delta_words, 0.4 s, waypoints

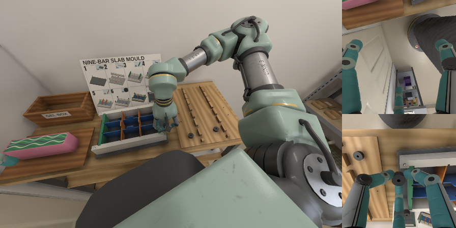R -23 424 285, 0 100 0, -94 0 35, 21, tips 0 -19 146, 16 10 146, -16 9 146. L -403 241 35, 0 100 0, 88 0 47, 142, tips 0 82 147, 71 -41 147, -71 -41 147. Base. Head -28 50. Camera 540, 0 77 64, 100 0 0

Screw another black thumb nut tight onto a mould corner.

R left 12 down 13 near 15 ccw 4 close 15t500512495i485492492m515492492 L right 0 tipaway 0 B500500500
